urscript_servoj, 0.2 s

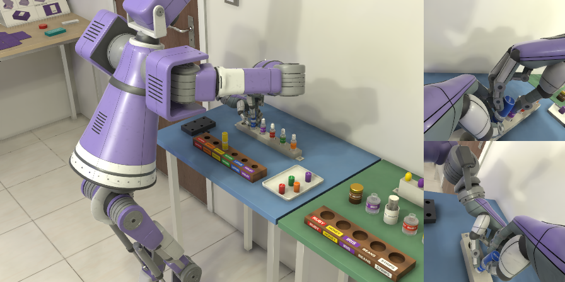R joints 104 28 -109 100 52 -42 50, 500 14 908, -1 -1 -100, 75 66 -1, 11, tips 14 35 124, 24 61 125, 7 62 125, -10 43 56. L joints 62 36 -66 73 125 -35 -13, 504 20 869, -33 -78 -53, -92 39 0, 14, tips 15 -31 124, 24 -60 126, 6 -60 125, -10 -43 56. Torso joints 478. Base. Camera -742 -1316 1868, 53 68 -51, 78 -63 -3
servoj([1.8152, 0.4926, -1.8983, 1.7467, 0.9015, -0.7313, 0.8739]) # right
rq_move(225) # right
set_thumb([0.014, 0.035, 0.124]) # right
set_index([0.024, 0.061, 0.125]) # right
set_middle([0.007, 0.062, 0.125]) # right
set_ring([-0.010, 0.043, 0.056]) # right
servoj([1.0858, 0.6246, -1.1432, 1.2822, 2.1777, -0.6182, -0.2328]) # left
rq_move(218) # left
set_thumb([0.015, -0.031, 0.124]) # left
set_index([0.024, -0.060, 0.126]) # left
set_middle([0.006, -0.060, 0.125]) # left
set_ring([-0.010, -0.043, 0.056]) # left
set_torso([0.478])
set_base([0.000, 0.000, 0.0000])

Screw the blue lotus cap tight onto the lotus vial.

servoj([1.7193, 0.4341, -1.7929, 1.7993, 0.6674, -1.1067, 1.3596]) # right
rq_move(255) # right
set_thumb([0.017, 0.057, 0.115]) # right
set_index([0.022, 0.049, 0.121]) # right
set_middle([0.006, 0.050, 0.120]) # right
servoj([1.0856, 0.6260, -1.1423, 1.2828, 2.1783, -0.6182, -0.2323]) # left
rq_move(254) # left
set_thumb([0.017, -0.041, 0.121]) # left
set_index([0.023, -0.053, 0.123]) # left
set_middle([0.006, -0.054, 0.123]) # left
